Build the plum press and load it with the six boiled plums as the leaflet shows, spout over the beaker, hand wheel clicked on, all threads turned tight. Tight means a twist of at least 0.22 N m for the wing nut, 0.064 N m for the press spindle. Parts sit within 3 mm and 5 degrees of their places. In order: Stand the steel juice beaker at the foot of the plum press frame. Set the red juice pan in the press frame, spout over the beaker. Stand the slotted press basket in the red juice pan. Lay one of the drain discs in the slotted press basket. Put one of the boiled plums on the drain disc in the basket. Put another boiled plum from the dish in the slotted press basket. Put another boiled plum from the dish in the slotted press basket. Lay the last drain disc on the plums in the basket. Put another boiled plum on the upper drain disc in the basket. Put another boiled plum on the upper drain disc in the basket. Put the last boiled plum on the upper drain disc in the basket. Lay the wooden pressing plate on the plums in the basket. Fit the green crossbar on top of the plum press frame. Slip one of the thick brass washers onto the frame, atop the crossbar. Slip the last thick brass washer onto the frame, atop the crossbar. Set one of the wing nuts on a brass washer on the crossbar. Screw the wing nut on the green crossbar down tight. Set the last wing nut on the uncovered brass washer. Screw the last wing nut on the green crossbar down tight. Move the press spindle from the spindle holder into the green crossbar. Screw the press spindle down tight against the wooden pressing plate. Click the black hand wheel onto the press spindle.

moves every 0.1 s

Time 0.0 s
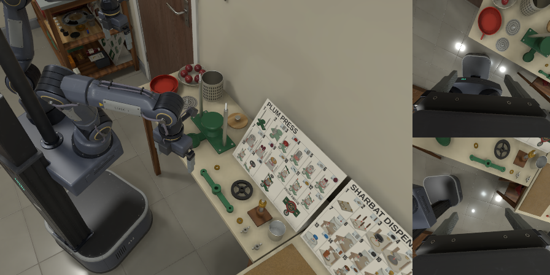C551 R475727411500600500581500441110e399664430 L412718550500600500581500441110e334661545

R499499500 L499500500
B501497497
B505488490
B510476479
B514464468
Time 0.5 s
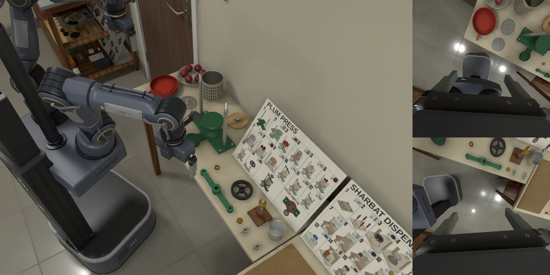C551 R479726404500600500579500438110e403664427 L421718546500600500579500438110e341661544

L503500499 B517455460
B520447453
B522441448
B522438445
B523436444
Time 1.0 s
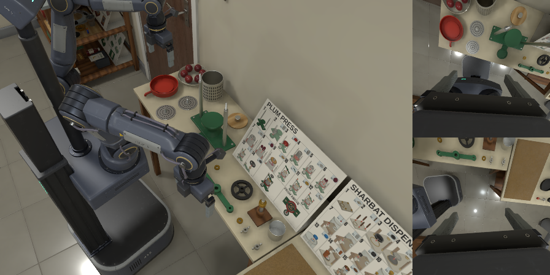C551 R491727376500600500568500427110e421664409 L457718525500600500568500426110e379661535

R499500499 B522439447
B520445451
B518451456
B515460464
B512471475
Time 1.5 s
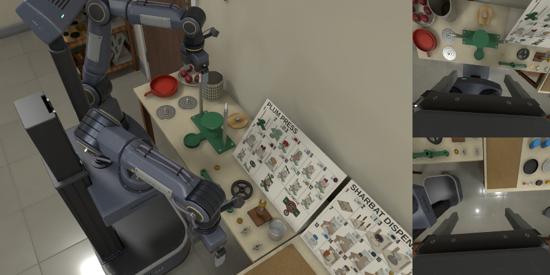C551 R499727344500600500555500416110e434664389 L490718497499600500555501416110e414661520

B507483485
hold
hold
hold
hold
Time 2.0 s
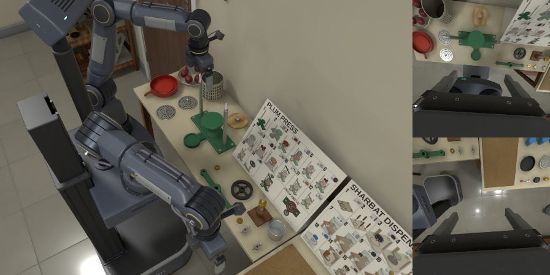C551 R499726339500600500553500415110e436664386 L494718493500600500552500415110e420661517

hold
hold
hold
R504505506500500500470 L493506508500501500460
R512512512 L487513517500503500460
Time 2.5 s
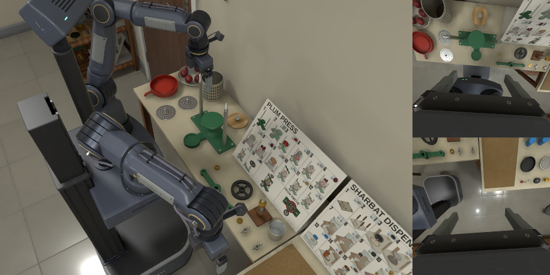C551 R500727340500600500553500415110e437664386 L494719493499600500552501415110e419661518

R521520521 L481521528500507500460
R526526526 L476527535500511500500
R529530529 L472531538500514500460
R530530528 L471531538500514500460
R531531528 L471531539500514500460
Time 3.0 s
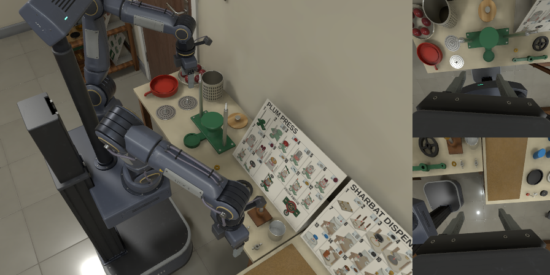C551 R516743353499600500553501415080e448662389 L480735512500600500532500405065e406660526

R531532528 L471531539500514500460
R531531528 L470531539500514500465
R534531528 L469532540500515500500
R534529527 L469531538500515500500
R535529527 L469531539501514500500
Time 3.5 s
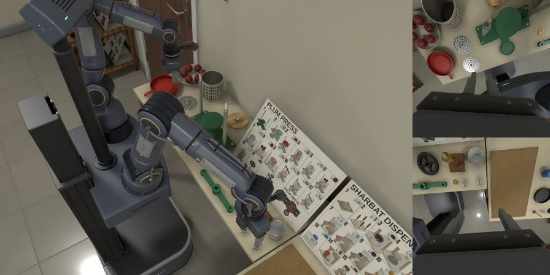C551 R533759368499600500553501415080e472662400 L465751532500600500506500400022e395660532

R536528526 L469530539501514500500
R535527525500501499500 L469529538500514500500
R536529526 L468530539500515500500
R535530525 L469531537500515500500
R533533523 L470533536501514500500
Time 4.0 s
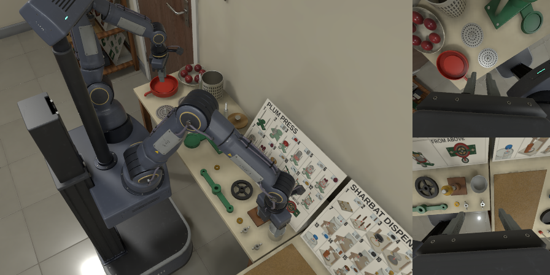C551 R552775381499600500552500414080e494671411 L450768552500600499481499402022e390661534

R530536521 L471536534501514500500
R524537518 L473540532501515500500
R517535513 L476543529500515500500
R509526507e517517506 L482544522500514500500
R504517503e511511504 L486544516501512500500
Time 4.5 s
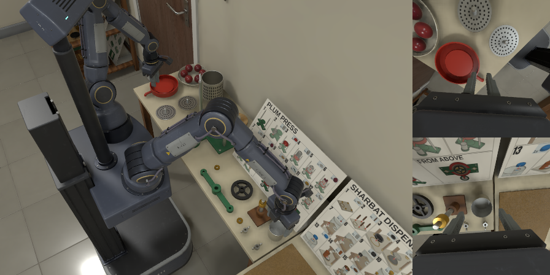C551 R562792388499600500552500414080e508683416 L438790566500600499457499410022e399665543

R501509500e506506502 L492536509501510500500
R499505500 L496524503500506499500
L498514501500504499500
L499507500
L499503500501501500500
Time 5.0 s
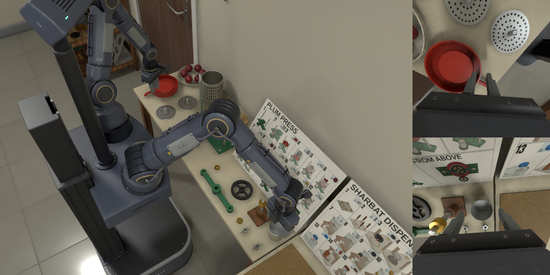C551 R562794388500600500552500414080e510684416 L437799568500600500449500414022e406670550

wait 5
R499499499 L499499500
hold
R499498499
hold
R499499500
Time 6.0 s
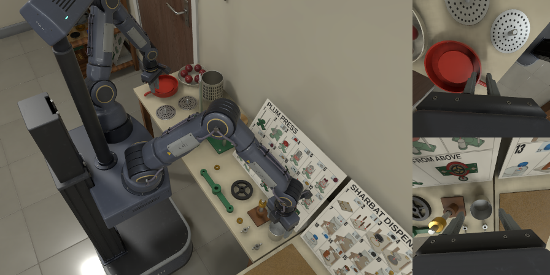C551 R562794388500600500552500414080e510684416 L437799568500600500449500414022e407670550

R499501500
R499506500
R500512499
R500517500
R499519500
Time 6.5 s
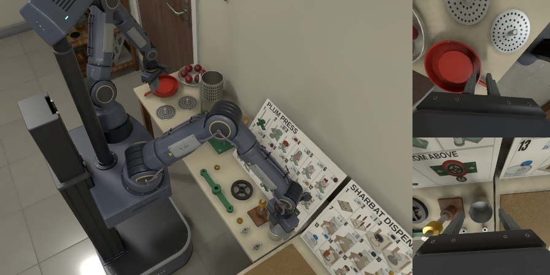C551 R562799388500600500552500414080e512687416 L437799568500600500449500414022e407670550

R499516500
R499509500
R499504500
hold
hold
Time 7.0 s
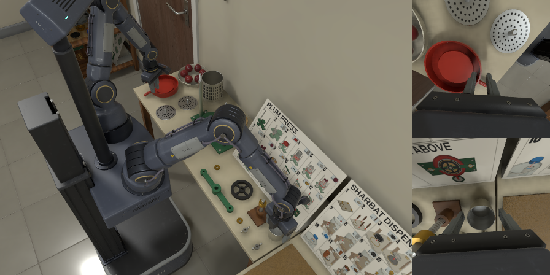C551 R562804388500600500552500414080e514690415 L437799568500600500449500414022e407670550

hold
R499499500500500500460
R499499500500500500460
R499499500500500500460
hold
R499499500500500499460
R499499500500500499490
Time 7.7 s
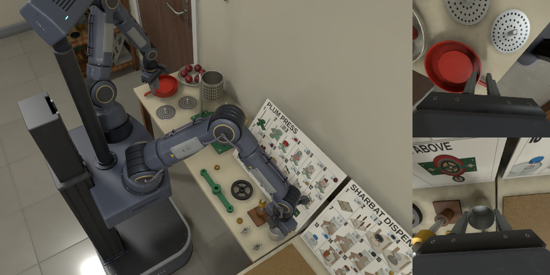C551 R562804388500600500552500414057e514689415 L437799568500600500449500414022e407670550

R499493500500500500490
R499484500500500500490
R499470500
R497458502
R494450506
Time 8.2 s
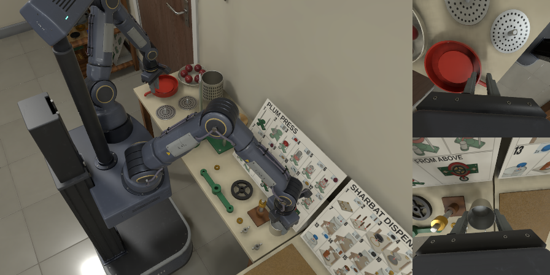C551 R561790388501600500552500414057e508683416 L437799568500600500449500414022e407670550

R491447511e471473508
R486449517e468472508
R481455524 L499499500
R476466530
R471475537
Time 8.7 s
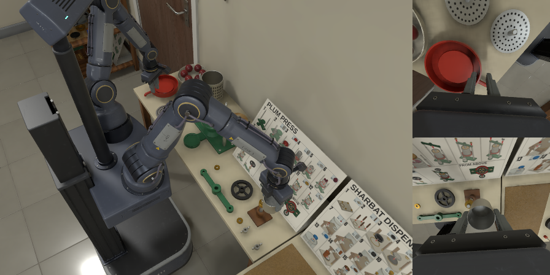C551 R553768400501600500552499414057e491668418 L437799568500600500449500414022e407670550

R467487542
R466498543
R466504543
R466506543
R466507543e482494504
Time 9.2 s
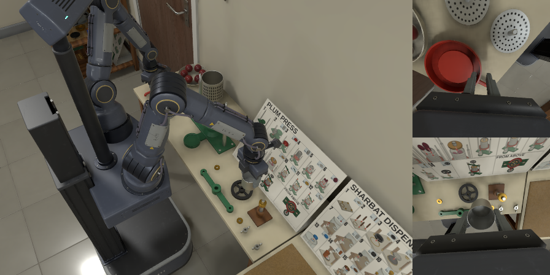C551 R537768420501600500552499414057e475661417 L437799568500600500449500414022e407670550

R465508544
R466509543
R467510542
R467511542
R468513543
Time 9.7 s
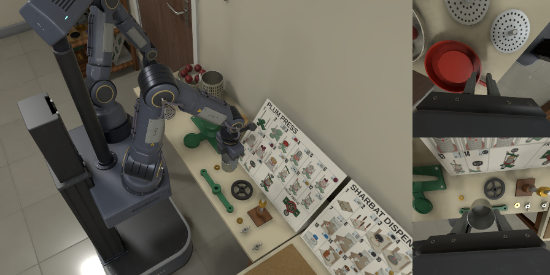C551 R520773443501600500552499414057e468659422 L437799568500600500449500414022e407670550

R469514543
R469515543e493502534
R469514543
R469514543
R469514543
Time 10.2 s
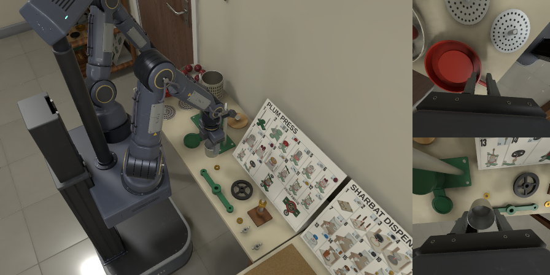C551 R503782468501600499552499414057e464660439 L437799568500600500449500414022e407670550

R469515543
R470515543
R470516543
R472516541
R475516536
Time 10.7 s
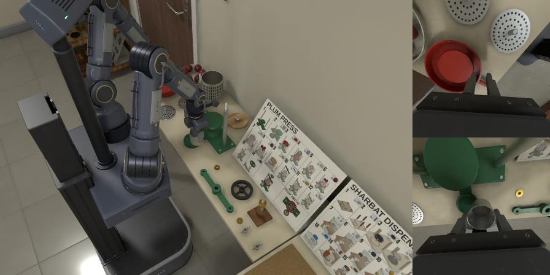C551 R488790489501600499552499414057e458666457 L437799568500600500449500414022e407670550

R480514529
R486512519
R493508510
R497505504
hold
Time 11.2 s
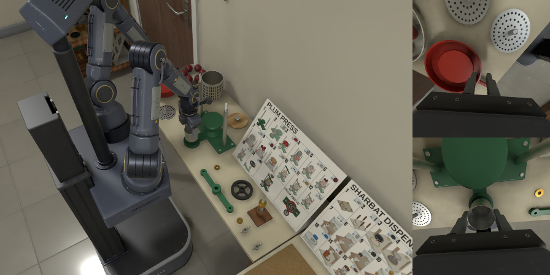C551 R483796497500600500552500414057e456670465 L437799568500600500449500414022e407670550

hold
hold
R500500499
L500500499
R500504499 L501504499500499500500
R500509499 L501509499
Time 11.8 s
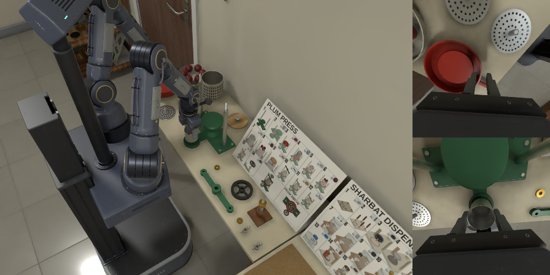C551 R483797497501600500552500415057e456671466 L437801568500600500450500414022e408671551

R500511499 L501513499
R500510499 L500514499
R500507499 L500511498
R499504499 L500507498
L500503498
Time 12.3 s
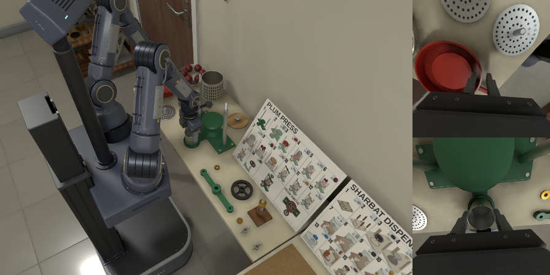C551 R483801497500600500552500415057e458673469 L437806568500600500450500414022e413674554

hold
R500501499
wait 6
R500501499500500500517 L500499499500500500478
hold
hold
hold
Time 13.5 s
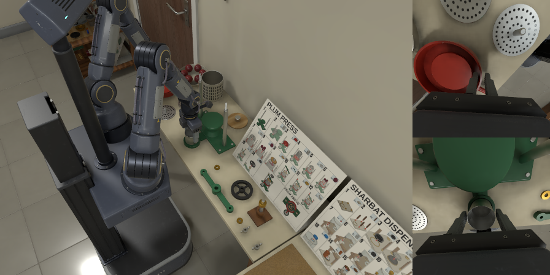C551 R483801497500600500552500415074e459673469 L437807568500600500450500414008e413674554

hold
L500499498
R499494498e493498498 L500494498
R499484498e489492491 L500486497
R500470498 L502478491
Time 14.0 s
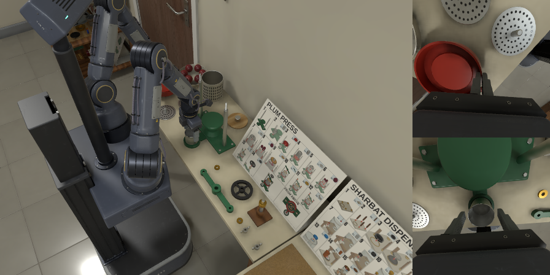C551 R483798497500600500552500415074e456672468 L437805568500600499450499414003e411673553

R502457497 L505473480
R505451491 L508473467
R509450483 L511474455
R516455474 L513477448
R522462465 L514480446500499500500
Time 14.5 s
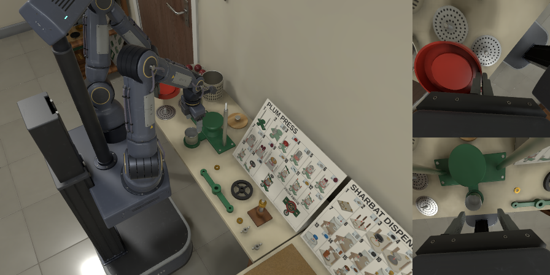C551 R488773490500600501552500415074e452661448 L442791548500600500450500414003e405665540

R525469460 L514482447
R527473458 L516484446
R530476456 L517484445
R530481456e509497464 L518486447
R531483455 L521487447
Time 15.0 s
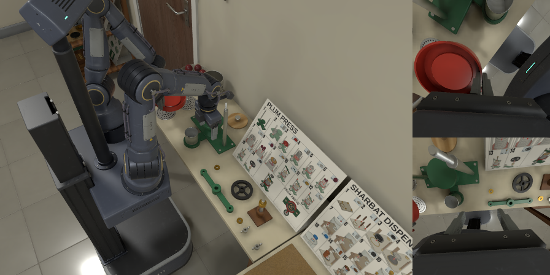C551 R502761468500600501552501415074e457657425 L451783520499600500451500413003e406661531

R531484455 L524489448
R532484454 L526491448e524500476
R531484455 L529492451
R529487457 L534493457
R527490461 L541494465500499499500
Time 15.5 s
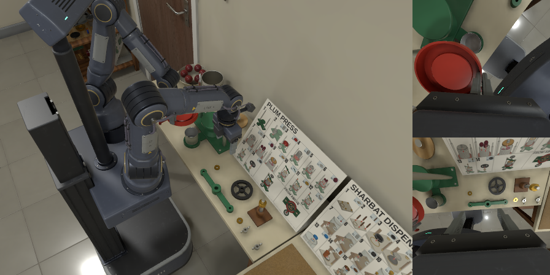C551 R518754446500600501552501415074e461659406 L466780496499600500451500413003e419661519

R522494468 L547495477
R515498478 L551496491
R507502488 L551498503
R502503495 L547501509
R500502498 L539503510
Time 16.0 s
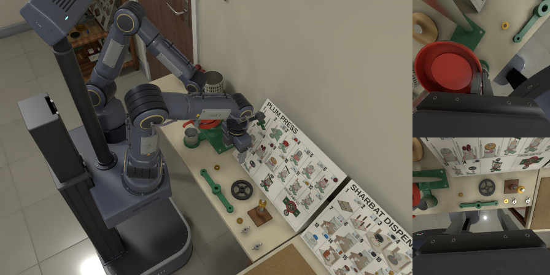C551 R524754437500600500552500415074e462659404 L492779494499600500451499413003e436668516

R499501500 L525505507
L513505504
L505504502
L501502501
hold
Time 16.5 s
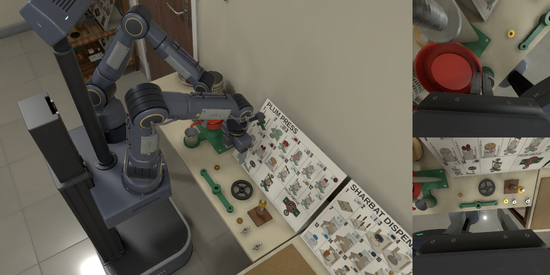C551 R524754437500600500552500415074e462659405 L498782495500600500451500413003e442672516

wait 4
L498499501
hold
L498499501
hold
hold
L499501501
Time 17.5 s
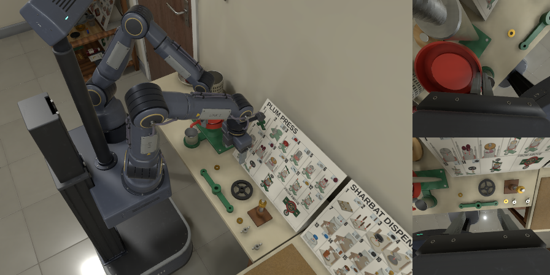C551 R524754437500600500552500415074e462659405 L497782495500600500451500413003e442672516

L499503501
L498505502
L498506501501501499500
L499507501
L499507500
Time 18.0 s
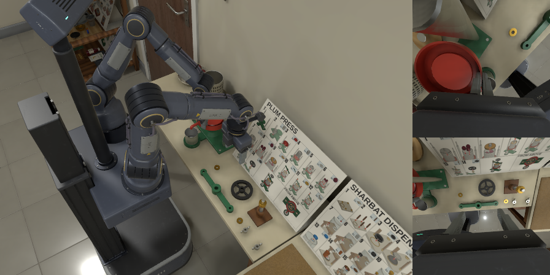C551 R524754437500600500552500415074e462659405 L497785496500600500450500413003e443673515

L499505501
L499503500
L499501500
hold
hold
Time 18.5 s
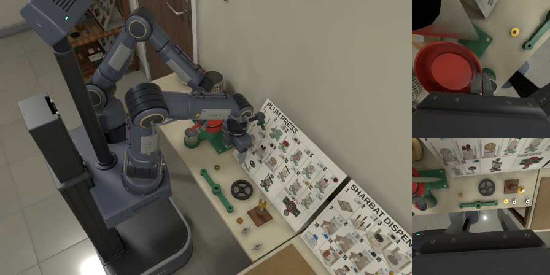C551 R524754437500600500552500415074e462659405 L497787496500600500451500413003e444674515

hold
L499499500500500500519
hold
hold
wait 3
L499495501
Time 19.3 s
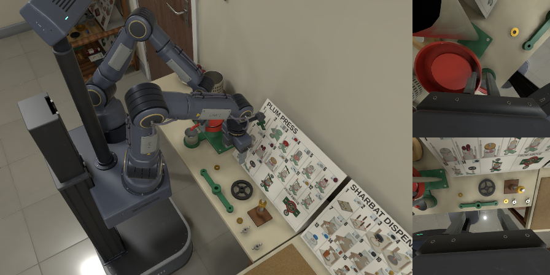C551 R524754437500600500552500415074e462659405 L497787496500600500451500413022e444674515

L498485501
L499476501
L499471501
L502471507
L506472516
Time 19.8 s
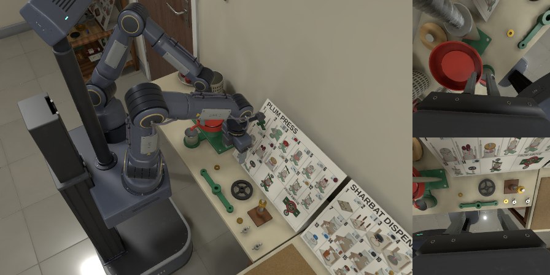C551 R524754437500600500552500415074e462659405 L498776497500600500451501413022e438670517

L512476529
L516480539
L518485546500499500500
L518489549
L517496550
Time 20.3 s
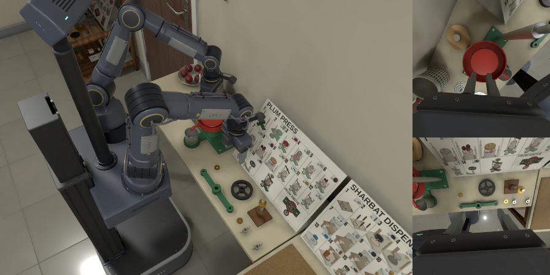C551 R524754437500600500552500415074e462659405 L506767517500600500451500413022e437671526

L515502549500500500500
L509507550
L500511551
L490513550
L481513547
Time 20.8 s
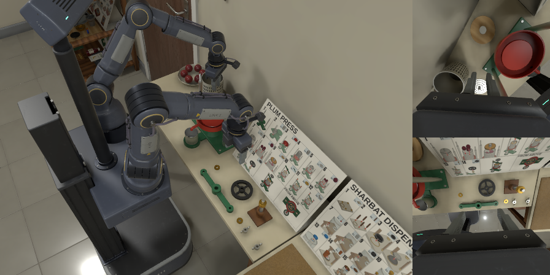C551 R524754437500600500552500415074e462659405 L509771542500600500451500413022e439676536

L477513543
L477514537500499500500
L483513526
L488511517
L494508508
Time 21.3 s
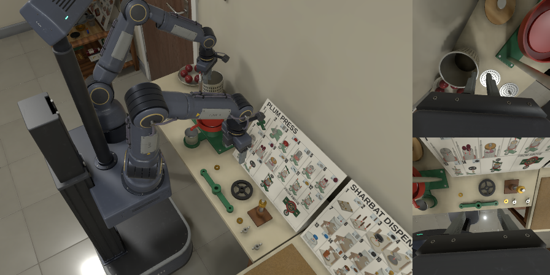C551 R524754437500600500552500415074e462659405 L500778559500600499452499412022e435678544

L497506503
hold
hold
L499500500
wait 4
L500499499
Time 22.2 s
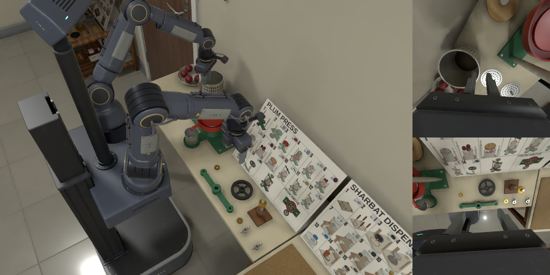C551 R524754437500600500552500415074e462659405 L499780560500600500452500412022e435678545

hold
hold
hold
L500502501
L501506503
L501511503
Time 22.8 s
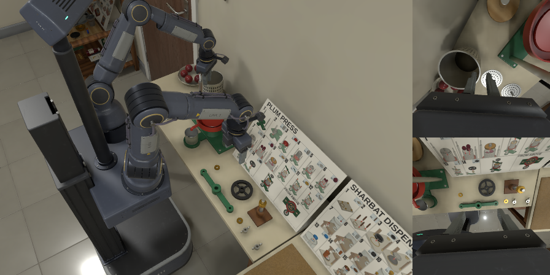C551 R524754437500600500552500415074e462659405 L500781560500600500452500412022e436679545

L500514501
L499515500
L499514499
L499511500
L499507500
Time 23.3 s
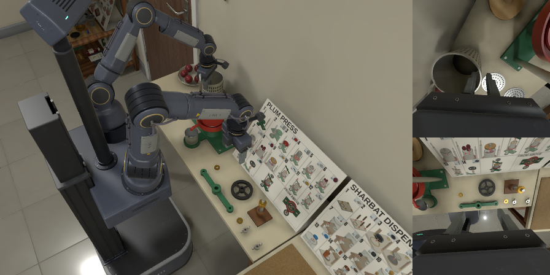C551 R524754437500600500552500415074e462659405 L500788561500600500452500412022e439682546

hold
hold
hold
L499499499500500500478
hold
hold
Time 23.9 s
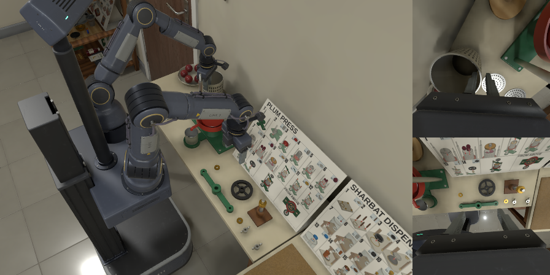C551 R524754437500600500552500415074e462659405 L500789561500600500452500412012e440682546

hold
hold
hold
L499494500
L500485499
L503472495
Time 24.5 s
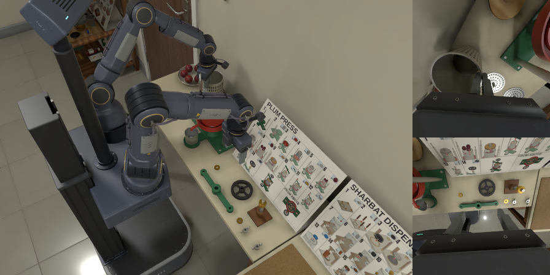C551 R524754437500600500552500415074e462659405 L500787561500600499452499412004e439681546

L507461487
L512456479
L516457472
L517460467
L515463462
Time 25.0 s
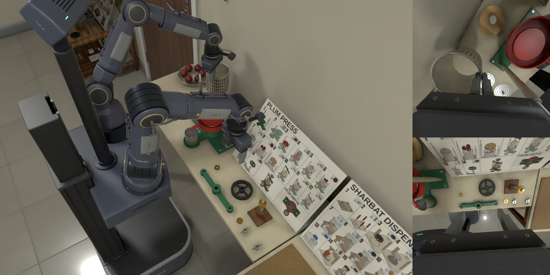C551 R524754437500600500552500415074e462659405 L507767549499600499452499412004e436675539

L510468457e500490477
L505475453
L499482450
L493488448
L487492448
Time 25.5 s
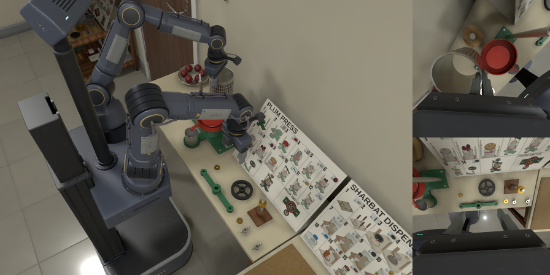C551 R524754437500600500552500415074e462659405 L509755525500600500452500412004e435670528

L482495448
L481498452
L482501457
L486505468
L490507480
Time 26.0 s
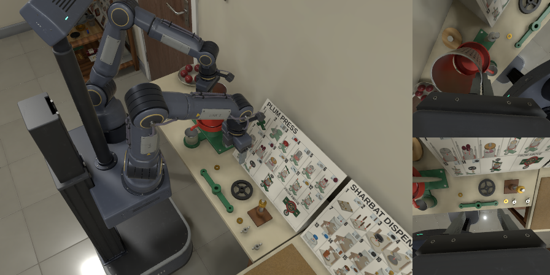C551 R524754437500600500552500415074e462659405 L501755502500600500452500412004e431666520

L494507489
L497505496
L499502499
hold
hold
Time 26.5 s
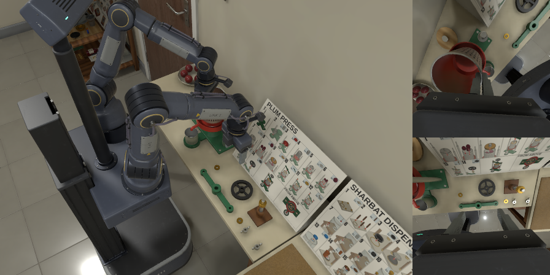C551 R524754437500600500552500415074e462659405 L500758499500600499452499412004e431666519

L499499500501501499500
hold
hold
L498501502
L498503502
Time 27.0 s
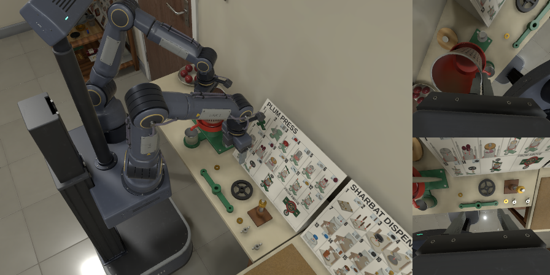C551 R524754437500600500552500415074e462659405 L500758499500600500451500413004e431666519

L498504502
L499504502
L499506502
L499507501
L498508500
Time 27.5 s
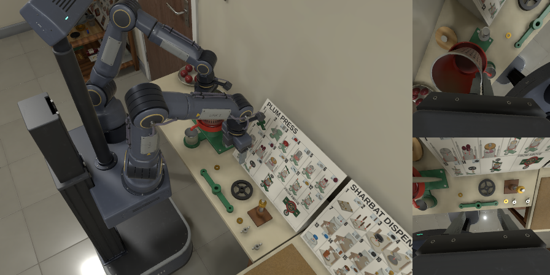C551 R524754437500600500552500415074e462659405 L500762500500600500451500413004e432667519

L499509500
L499510500
L499509501
L499506501
L499503500
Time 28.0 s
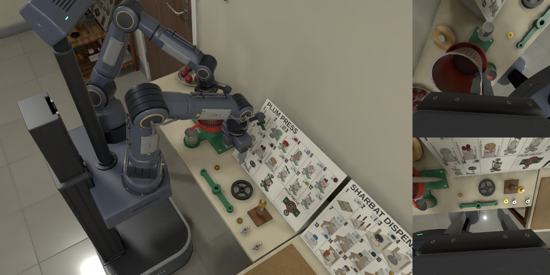C551 R524754437500600500552500415074e462659405 L500767500500600500451500413004e434668519

hold
hold
L499501500500500500526
hold
hold
hold
